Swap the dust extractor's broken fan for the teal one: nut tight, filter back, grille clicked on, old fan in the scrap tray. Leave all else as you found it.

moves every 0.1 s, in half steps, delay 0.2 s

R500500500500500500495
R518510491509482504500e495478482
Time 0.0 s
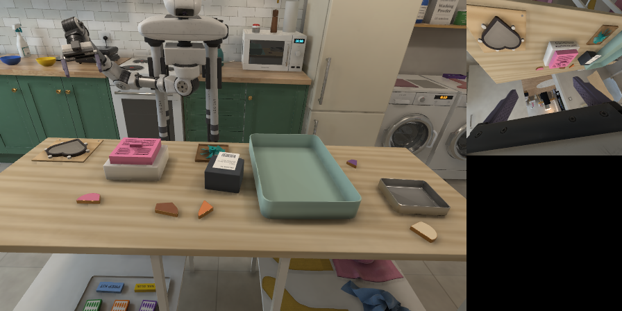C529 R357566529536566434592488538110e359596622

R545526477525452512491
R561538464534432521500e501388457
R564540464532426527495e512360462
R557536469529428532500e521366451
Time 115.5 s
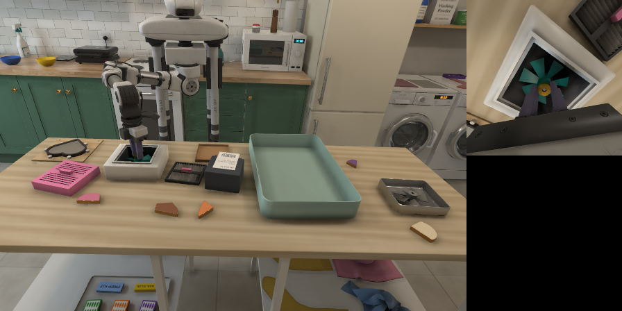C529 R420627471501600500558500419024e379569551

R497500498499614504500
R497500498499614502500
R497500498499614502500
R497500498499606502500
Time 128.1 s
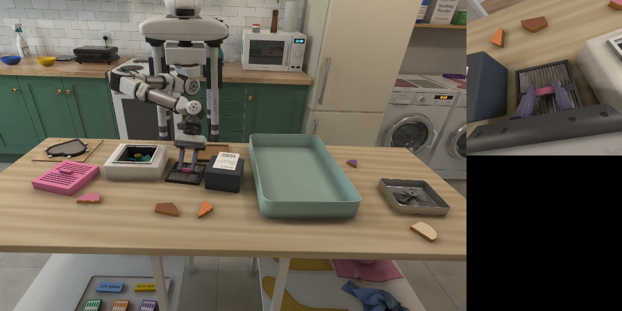C529 R466634461491575434401500514035e391575537

R500486500
R500466500
R500432500500498500500
R496404502500496500500
R479396505500494500500
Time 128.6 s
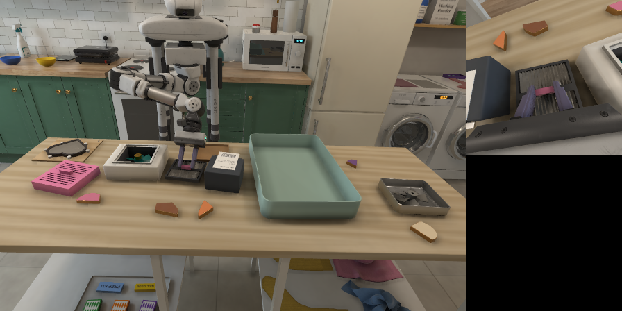C529 R466627461491575434401500513035e390571538

R456408511500492500500e462468552
R427438518500492500500e442490567
R407468523500492500500
R395490525500494500500
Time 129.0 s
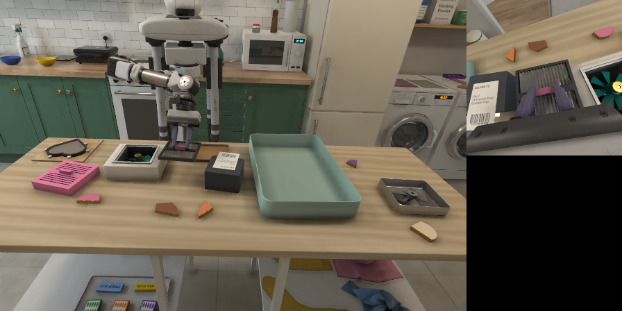C529 R457608463495575434400500508035e383564548

R393498529500494500500
R393500529500494500500
R395502525501494498500
R410502521
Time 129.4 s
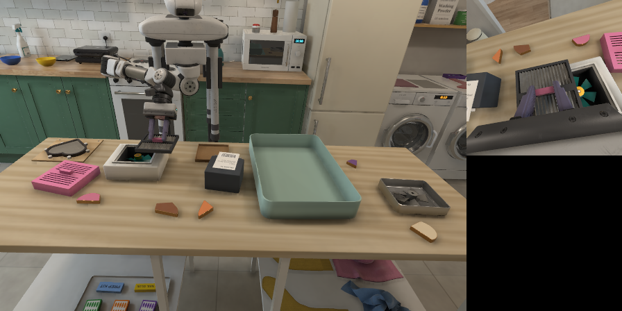C529 R435607469498575434400500503035e369568568

R430502517500496500500
R460500512
R485500504
hold
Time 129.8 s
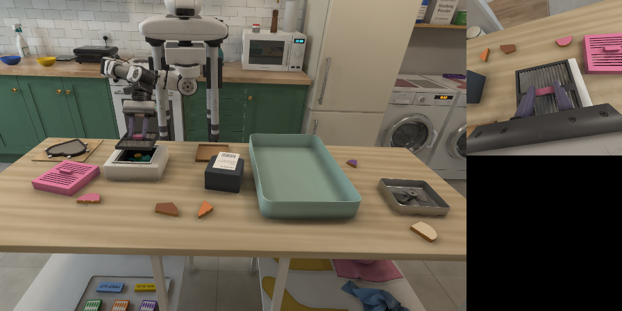C529 R420607473500575434400500500035e363572581

hold
hold
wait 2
R502522487495500497500e496524495
R503542475492498494500e492546490
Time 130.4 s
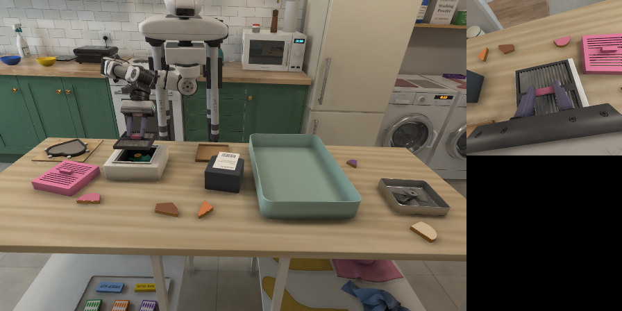C529 R420607473500575434400500500035e363572581

R504544481492498494500
R502530494
R500522500
R497516501
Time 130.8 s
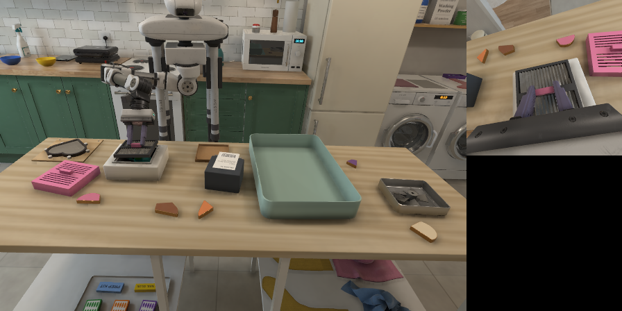C529 R420615469503571430400504499035e362580580

R495510504
R494504508
R497502505502500501500
R500504500504500505500
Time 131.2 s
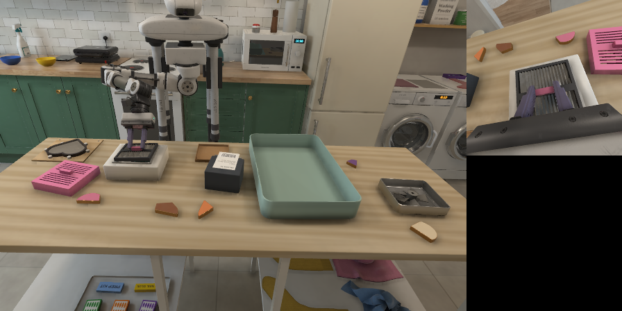C529 R419617470503571430400504499035e361581581

R503506499505500506500
R504506498504500505500
R502506497503500502500
hold
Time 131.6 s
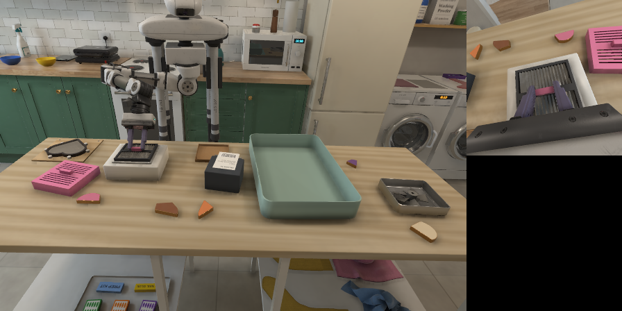C529 R420618470501573432400500499035e362579579

hold
R500502500
hold
hold
R500502500500500500513
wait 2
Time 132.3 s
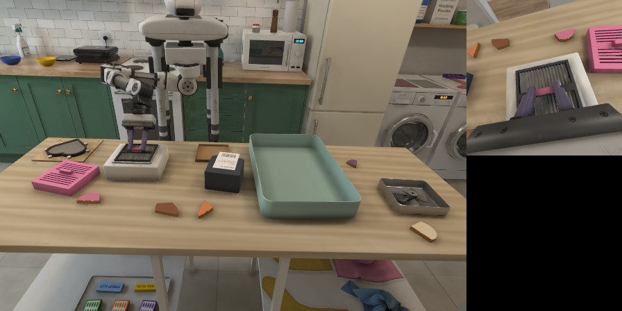C529 R420619469500574433400500499035e363579578

hold
hold
hold
R500484500
R500458500
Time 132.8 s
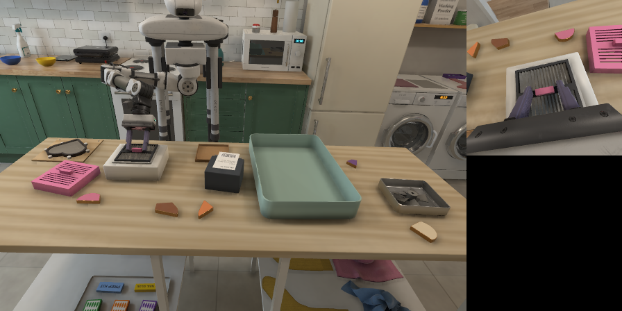C529 R420619470500574433400500499048e363579578

R476450493498504499514
R433462478497510501500
R399480467497512501500
R387492464497514501500
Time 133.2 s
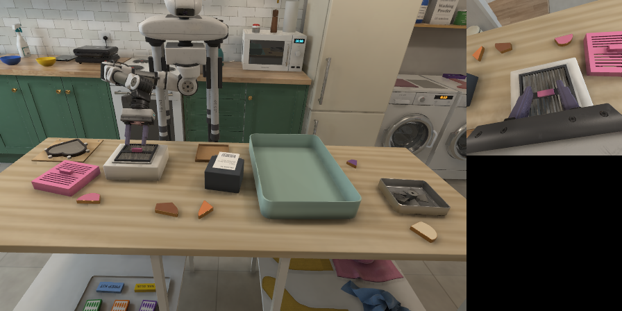C529 R416612469499574432400500501048e363576580

R387498464498516499500
R387500464497516501500e496518502
R387502464497516501500
R387504464496518502500
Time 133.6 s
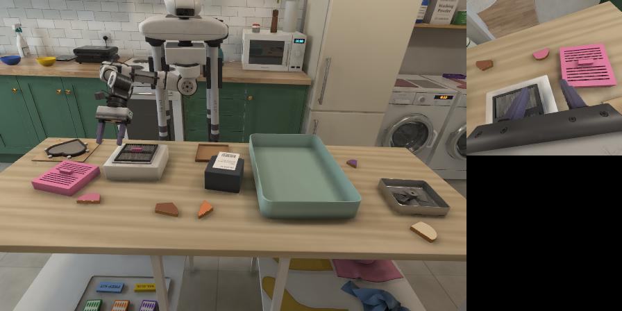C529 R393610461492573432401501512062e362578582

R398508469496516502500
R420516475497510501500
R448518484500506500500
R477512491
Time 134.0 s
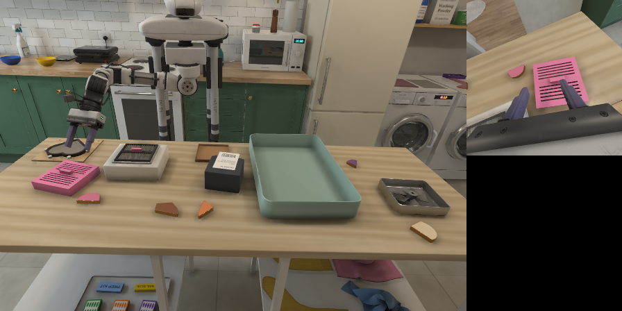C529 R371611454484571432403500523062e361581581

R494504498499502502500
hold
R500500500
hold
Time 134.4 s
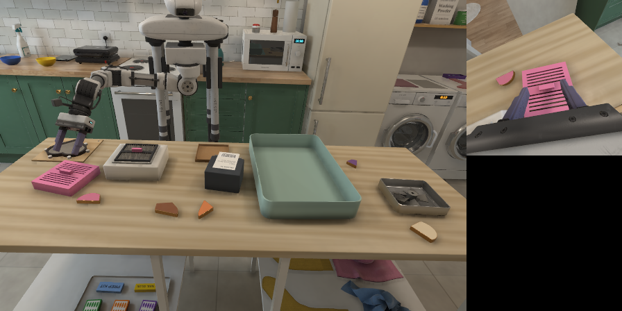C529 R366613452483571432403500525062e362582580

hold
hold
R497524491
R496548481
R495562475
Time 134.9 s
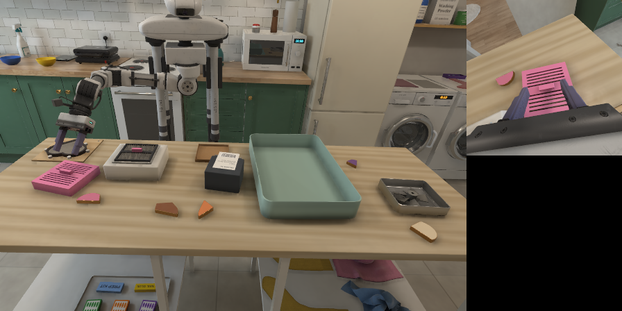C529 R366615451482571432403500525062e362583580

R497558476
R497546483
R496532488
R497518493
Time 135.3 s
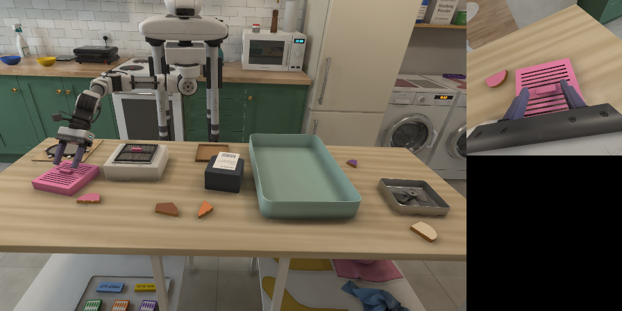C529 R365626447482571432403500525062e362588576

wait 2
R502498501500500500460
R500498500500500500460
R500500500500500500460
hold
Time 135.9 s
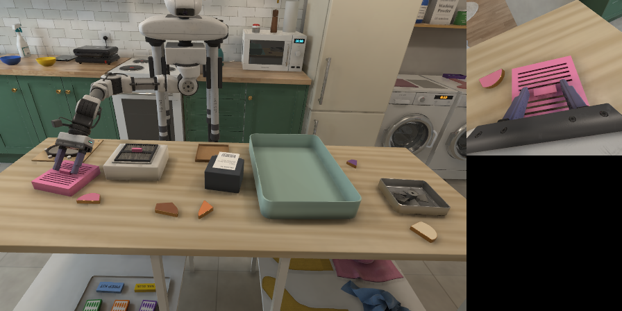C529 R365629446482571432403500525062e362589575

R500500500500500500460
R500500500500500500490
R500500500500500500490
R500500500500500500490
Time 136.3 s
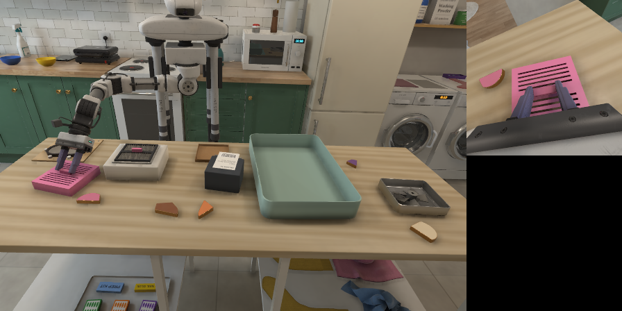C529 R365629446482571432403500525043e362590575

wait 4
R500486500
R500466500
R500430500500498500500e503472499
R504402501498494499500e503462502
R515390506497490501500e503458507
R530400513499490502500e503456509
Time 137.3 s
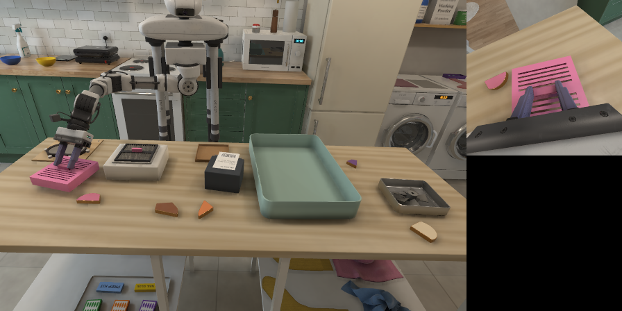C529 R365619446483571431403500524043e363584575

R560434526500492500500
R587466535498492499500
R602488543497492501500
R604498547497490501500
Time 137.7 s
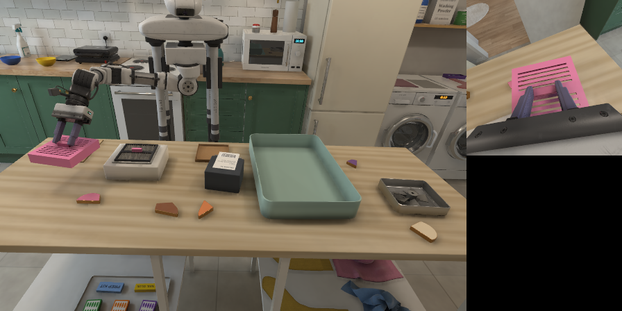C529 R374602450488570430402500518043e363577578

R604500547498490499500
R604500547500492500500
R605500545500492500500
R603506544498492499500
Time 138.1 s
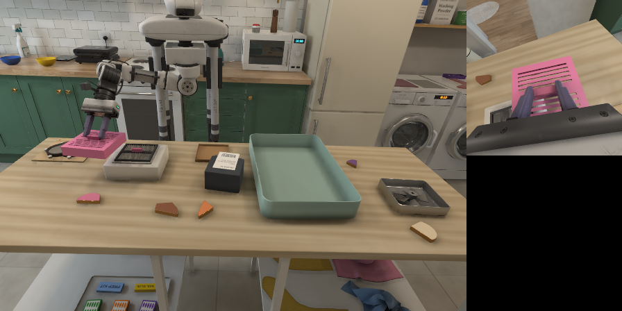C529 R395601460492569428401500511043e363573582

R589528539498490499500
R572548532498490499500
R544550518499490494500
R520536506498490492500
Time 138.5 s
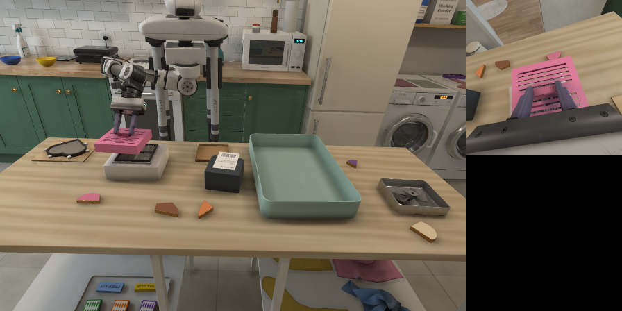C529 R415604468496568427400500505043e363573582

R504522501
R500516500
R502508497
R505504493
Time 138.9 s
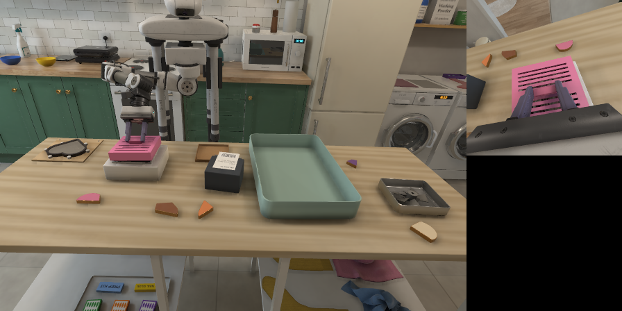C529 R419611470502568426400504500043e362578583

R505502496502500501500
R505504496502500501500
R502506497503500502500e502502489
R501506498503500502500
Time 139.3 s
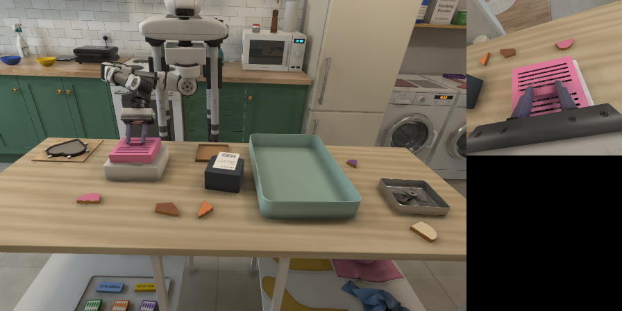C529 R420613470501569427400502500043e362577581

R500504500502500501500
R502504501
R500504500500500500500
hold
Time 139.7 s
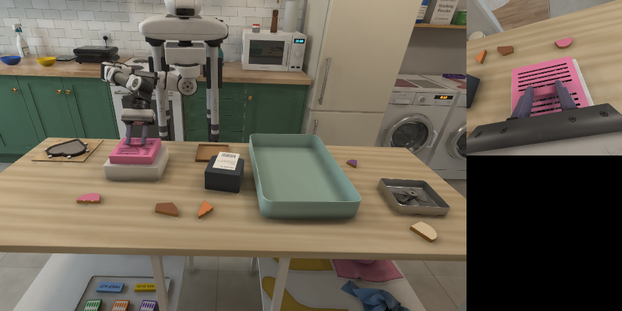C529 R420614470500570429400500500043e362577580

hold
R500512500
R500518500
R500526500
R501534498
R501540498
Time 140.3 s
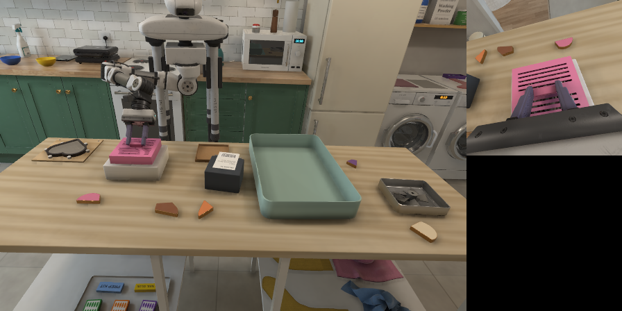C529 R420614470500569428400500500043e362578581

R501548498
hold
hold
hold
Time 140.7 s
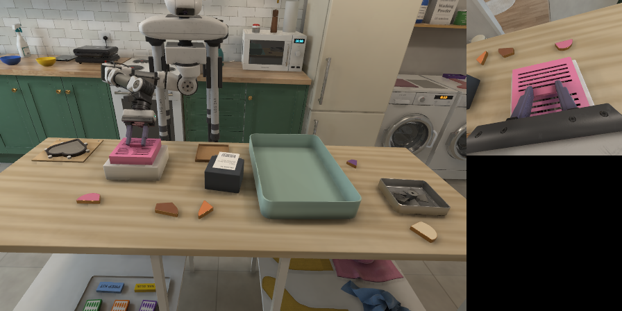C529 R420614470500567426400500500043e362579581

R501528498
R501510498
R501502498
R501496498
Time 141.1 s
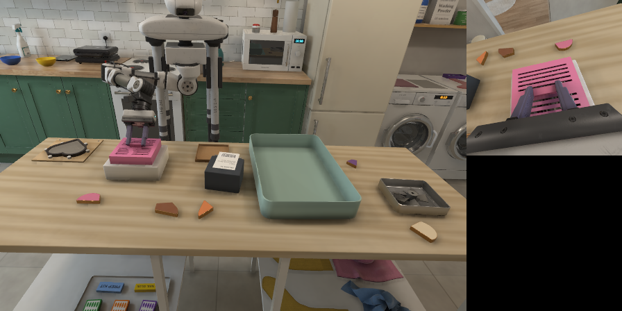C529 R420614470500568427400500500043e362578581

hold
hold
R501494498500500500517
hold
hold
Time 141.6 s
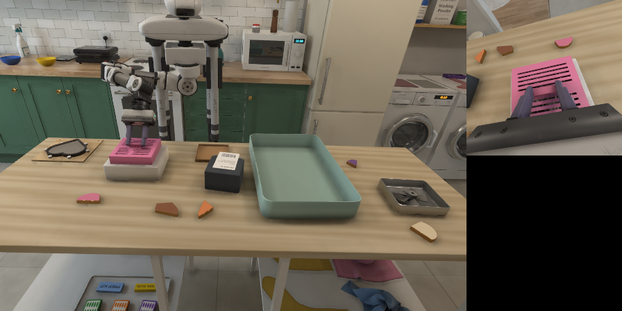C529 R420614470500570429400500500043e362577581

hold
hold
hold
R499498502
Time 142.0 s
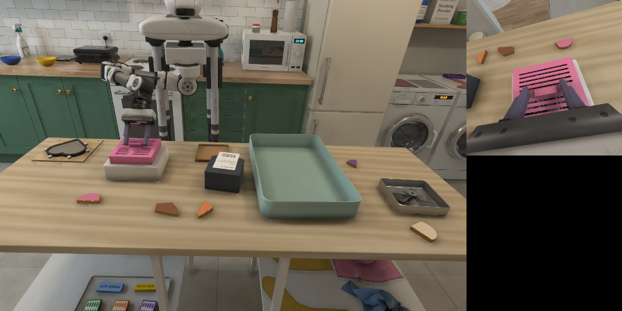C529 R420613469500570429400500500060e362576580

R499478502
R499454504500500500510
R501438523
R501434542500500500520
R500432553
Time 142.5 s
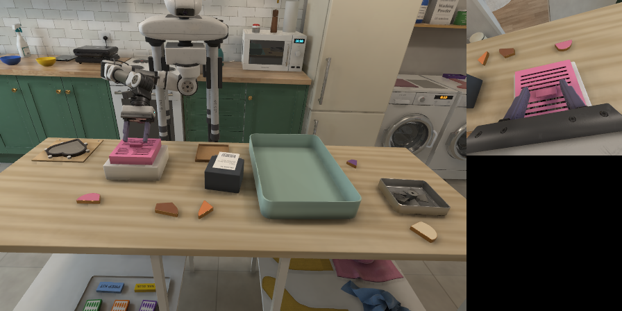C529 R420607470500570429400500500060e363572582

R499432555500500500519
R500434556e501482542
R499438550e500486539
R500462532
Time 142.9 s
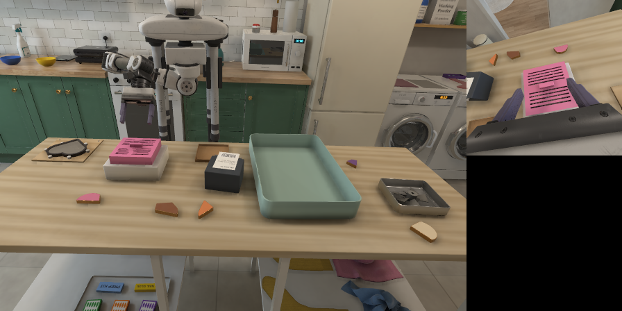C529 R420593481500570429400500500090e363566592

R501486513
R500500500
hold
hold
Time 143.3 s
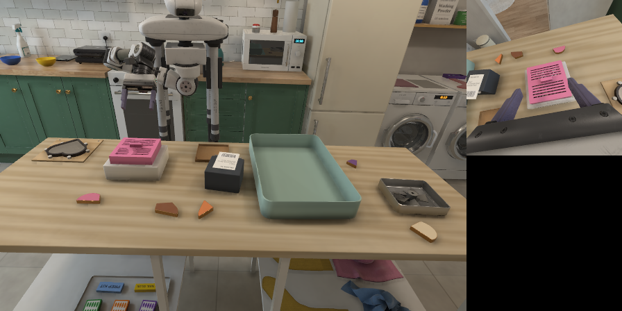C529 R420586487500570429400500500090e363565595

hold
hold
hold
hold
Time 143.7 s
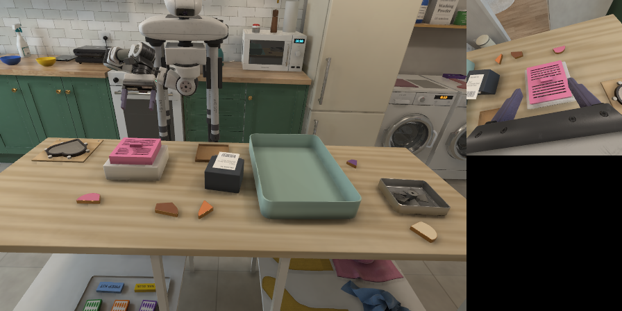C529 R420586487500570429400500500090e363565595

hold
hold
hold
hold
